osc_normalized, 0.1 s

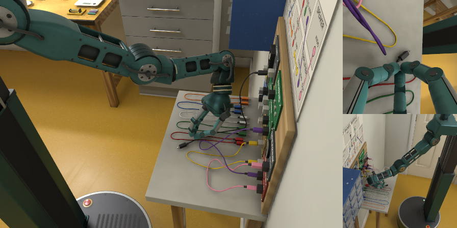R 462 99 39, -61 -37 -70, -75 55 36, 3, tips 0 -9 153, 9 5 153, -9 5 153. Camera 447 -539 746, -6 72 -69, 100 3 -6

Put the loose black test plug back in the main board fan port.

[-0.027, -0.026, 0.025, 0.030, -0.053, -0.043, 0.96, 0.000, 0.000, 0.000, 0.000, 0.000, 0.000, 0.000, 0.000, 0.000]
